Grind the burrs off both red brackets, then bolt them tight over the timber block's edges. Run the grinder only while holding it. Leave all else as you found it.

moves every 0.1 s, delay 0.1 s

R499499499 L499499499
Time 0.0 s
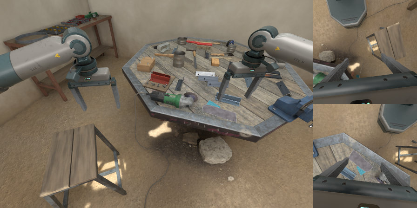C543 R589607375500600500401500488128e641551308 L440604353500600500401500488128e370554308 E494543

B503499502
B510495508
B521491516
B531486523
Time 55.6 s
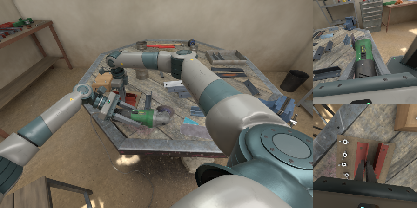C544 R447646407500600500513500599023e525567374 L480625353586551492491500400060e394592277 E461544

hold
R501498499
R501492499
R501485499
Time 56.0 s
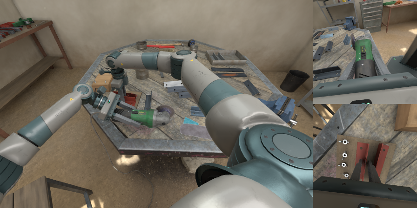C544 R447646407500600500513500599022e525566374 L480625353586551492491500400060e394592277 E461544

R500473500
R499465503500501500500
R499464511500503500500
R499470519500504500500
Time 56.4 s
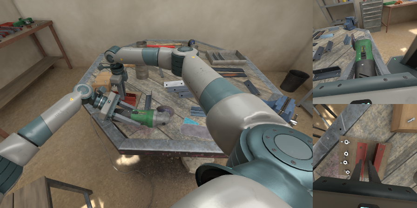C544 R447637409500600500514500599022e525562375 L480625353586551492491500400060e394592277 E461544

R499478522500505500500
R499486520
R499492513501503500500
R499495506
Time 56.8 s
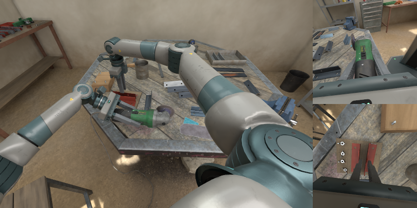C544 R447632416500600499519501598022e522559374 L480625353586551492491500400060e394592277 E461544

hold
hold
hold
hold
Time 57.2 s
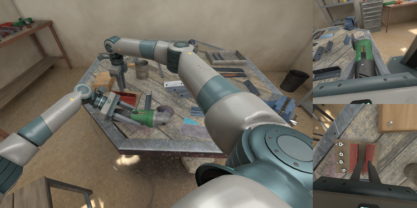C544 R446632417500600500519500598022e521559374 L480625353586551492491500400060e394592277 E461544

hold
hold
R501502498
R501508498500499500500
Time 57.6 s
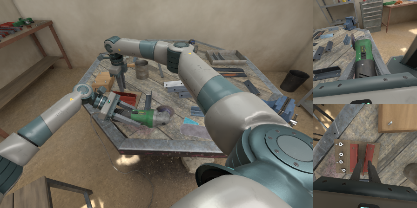C544 R446632417500600500519500598022e521559374 L480625353586551492491500400060e394592277 E461544

R501517498
R501523499500499499500
R501527499
R501527498
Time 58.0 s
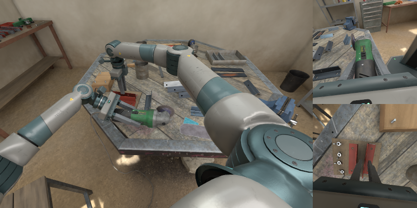C544 R447639417500600500518500598022e520563374 L480625353586551492491500400060e394592277 E461544

R500522498
R500514498
R500507498
hold
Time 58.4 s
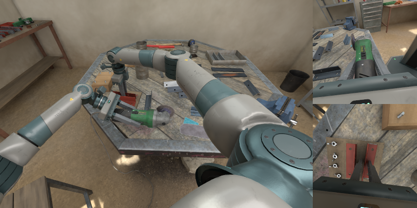C544 R447645417501600500518500598022e519566373 L480625353586551492491500400060e394592277 E461544

R500499498
hold
R500498498500500500478
hold
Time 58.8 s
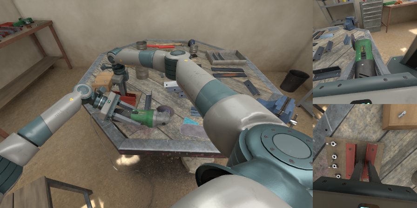C544 R447646417501600500518500598011e519566373 L480625353586551492491500400060e394592277 E461544

hold
hold
hold
hold
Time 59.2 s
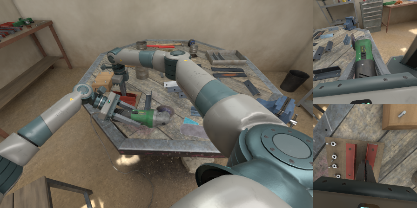C544 R447646417501600500518500598003e519566373 L480625353586551492491500400060e394592277 E461544

hold
R500490498
R501482498
R502468497501501501500
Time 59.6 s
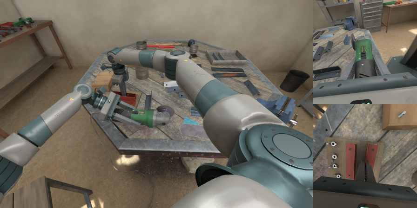C544 R447644417501600500518500598003e520566373 L480625353586551492491500400060e394592277 E461544

R506459496501504501500
R518456492501513501500
R531460488502523501500
R548468482502534501500
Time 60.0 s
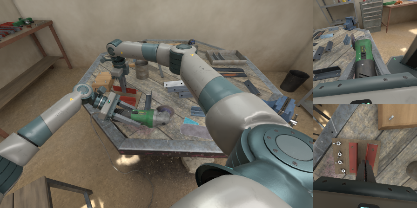C544 R451632415500600501529499596003e528559375 L480625353586551492491500400060e394592277 E461544

R560475478503542501500
R568480475503548502500
R571482473503551502500e578492495
R572483472503552503500
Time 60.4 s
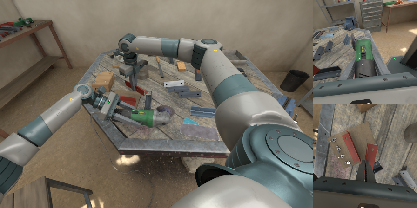C544 R471625409499600506571497570003e552556376 L480625353586551492491500400060e394592277 E461544

R571483472503552504500
R567485471503548504500
R559487470502542504500
R543491467501531502500
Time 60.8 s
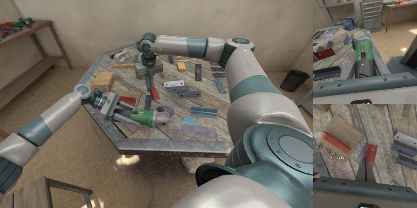C544 R493621400498599510597500523003e576555371 L480625353586551492491500400060e394592277 E461544

R528495465500520501500
R515498468500510500500
R507499475
R503499484
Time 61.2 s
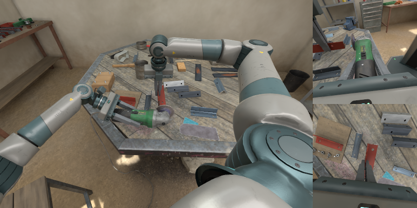C544 R500620391499599511600501505003e585555368 L480625353586551492491500400060e394592277 E461544

hold
hold
hold
hold
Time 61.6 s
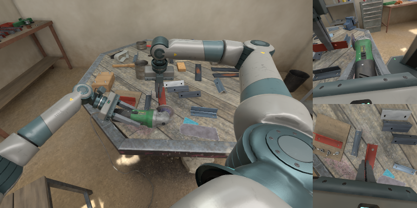C544 R500621389499599510600501505003e585555368 L480625353586551492491500400060e394592277 E461544

hold
hold
hold
hold
